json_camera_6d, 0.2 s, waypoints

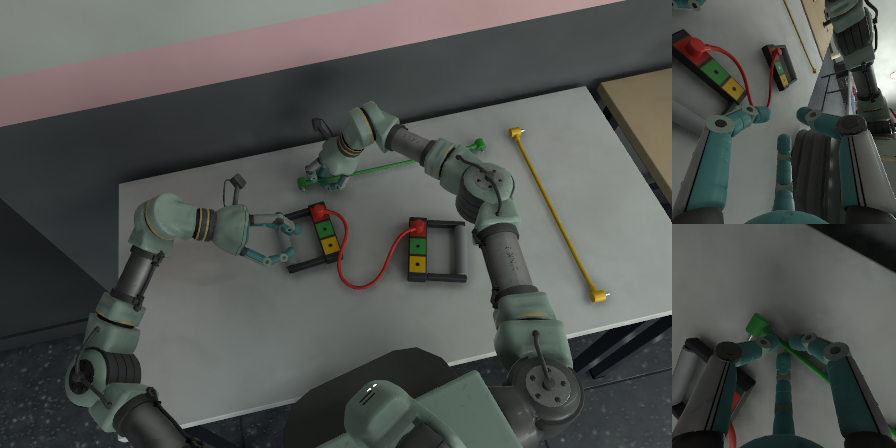R -36 -111 1254, -42 39 82, 88 -4 48, 15, tips 0 -16 146, 13 8 147, -13 7 146. L -89 26 1000, 91 15 40, 41 -53 -74, 35, tips 0 25 146, 22 -13 146, -22 -12 147. Base. Camera 1044, -7 -50 -86
{"right": {"position": [-0.036, -0.111, 1.254], "rotation": [-0.221, -0.919, 0.328, 0.878, -0.041, 0.477], "gripper": 0.015, "thumb": [0.000, -0.016, 0.146], "index": [0.013, 0.008, 0.147], "middle": [-0.013, 0.007, 0.146]}, "left": {"position": [-0.089, 0.026, 1.000], "rotation": [-0.102, -0.834, 0.542, 0.410, -0.532, -0.741], "gripper": 0.035, "thumb": [0.000, 0.025, 0.146], "index": [0.022, -0.013, 0.146], "middle": [-0.022, -0.012, 0.147]}, "base": [0.000, 0.000, 0.000]}

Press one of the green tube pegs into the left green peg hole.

{"right": {"position": [-0.036, -0.111, 1.256], "rotation": [-0.221, -0.918, 0.328, 0.879, -0.042, 0.476], "gripper": 0.008, "thumb": [0.000, -0.011, 0.146], "index": [0.009, 0.005, 0.147], "middle": [-0.010, 0.006, 0.147]}, "left": {"position": [-0.089, 0.025, 1.001], "rotation": [-0.102, -0.834, 0.543, 0.411, -0.532, -0.740], "gripper": 0.035, "thumb": [0.000, 0.025, 0.147], "index": [0.022, -0.013, 0.146], "middle": [-0.021, -0.013, 0.146]}, "base": [0.000, 0.000, 0.000]}
